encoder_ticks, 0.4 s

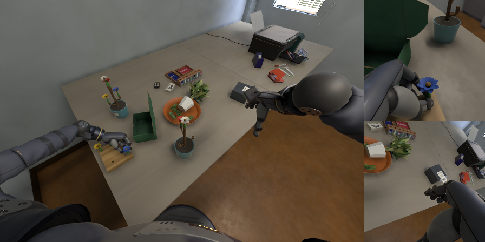R joints 68 55 -55 137 57 -100 69, 440 -192 328, 0 0 -100, 100 0 0, 96, tips 15 -12 123, 21 106 124, 4 106 125, -13 107 122, -28 104 102. L joints 22 65 -50 81 126 -61 -51, 393 318 47, -43 -42 -80, -70 71 0, 0, tips 15 -38 124, 16 -58 125, 6 -43 72, -10 -40 63, -21 -39 57. Torso joints 727. Base. Camera 125 9 682, 61 7 -79, 12 -99 0
2825,2679,1424,3611,2701,912,2833,96,15,-12,123,21,106,124,4,106,125,-13,107,122,-28,104,102,2301,2787,1484,2968,3486,1358,1472,0,15,-38,124,16,-58,125,6,-43,72,-10,-40,63,-21,-39,57,727,0,0,2048

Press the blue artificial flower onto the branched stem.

2825,2679,1424,3611,2701,912,2833,96,15,-12,123,21,106,124,4,106,125,-13,107,122,-28,104,102,2301,2787,1484,2968,3486,1359,1472,0,16,-52,119,18,-46,121,6,-43,68,-10,-40,60,-21,-40,55,727,0,0,2048
